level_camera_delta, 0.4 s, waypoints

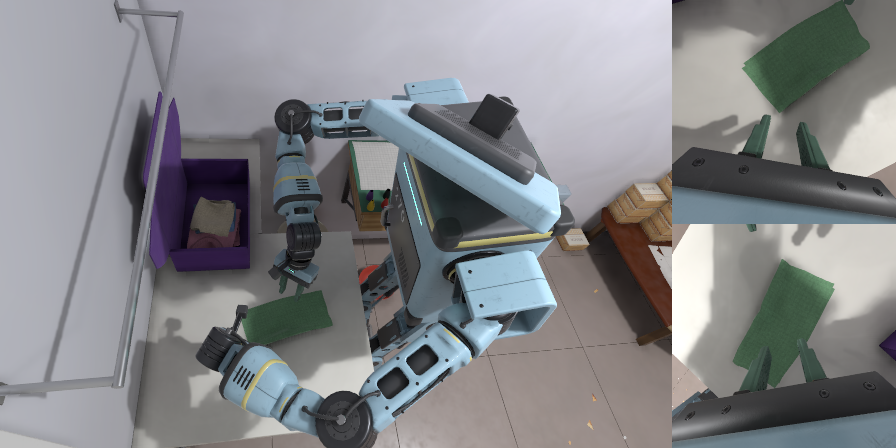R 11 1035 463, -10 95 -30, -88 6 48, 37. L -89 1048 313, 20 93 31, 88 -3 -47, 37. Base. Camera 1139, 11 82 56, 99 -13 0

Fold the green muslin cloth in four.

R429510495491447502500 L501506511503447495500 B500500500
